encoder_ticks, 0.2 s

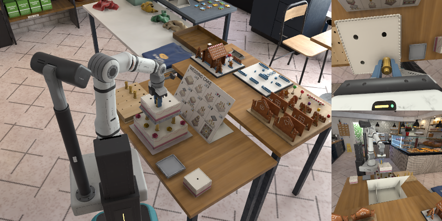R joints 52 -2 126 0 56 20, 278 -278 266, 0 -1 -100, -95 -32 0, 23. Torso joints 495. Base. Camera -964 11 1330, 73 -19 -66, -25 -97 1
2637,2024,3479,2045,2682,2272,23,495,0,0,2048

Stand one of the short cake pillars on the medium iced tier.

2637,2025,3481,2045,2678,2272,38,495,0,0,2048
